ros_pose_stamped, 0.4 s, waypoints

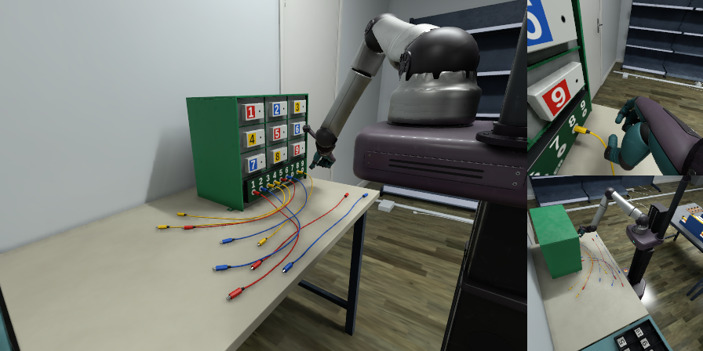R 510 -401 99, 51 -7 -86, -7 -100 3, 11, tips 18 28 107, 18 66 108, 7 44 74, -10 41 65, -21 39 59. Base. Camera -9 576 418, 61 -73 -31, -77 -63 -3
pose: {position: {x: 0.5096, y: -0.4010, z: 0.0995}, orientation: {x: 0.963, y: -0.031, z: 0.268, w: 0.027}}
gripper: {position: 0.0114}
thumb: {thumb_x: 0.0176, thumb_y: 0.0284, thumb_z: 0.1066}
index: {index_x: 0.0176, index_y: 0.0658, index_z: 0.1077}
middle: {middle_x: 0.0066, middle_y: 0.0437, middle_z: 0.0738}
ring: {ring_x: -0.0096, ring_y: 0.0410, ring_z: 0.0654}
little: {little_x: -0.0212, little_y: 0.0390, little_z: 0.0594}
base: {forward: 0.0000, left: 0.0000, turn_left: 0.000}

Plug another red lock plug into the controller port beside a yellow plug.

pose: {position: {x: 0.4339, y: -0.3891, z: 0.1074}, orientation: {x: 0.935, y: -0.232, z: 0.257, w: 0.081}}
gripper: {position: 0.0116}
thumb: {thumb_x: 0.0176, thumb_y: 0.0283, thumb_z: 0.1066}
index: {index_x: 0.0176, index_y: 0.0656, index_z: 0.1076}
middle: {middle_x: 0.0066, middle_y: 0.0438, middle_z: 0.0740}
ring: {ring_x: -0.0096, ring_y: 0.0400, ring_z: 0.0664}
little: {little_x: -0.0209, little_y: 0.0391, little_z: 0.0595}
base: {forward: 0.0001, left: 0.0000, turn_left: 0.000}
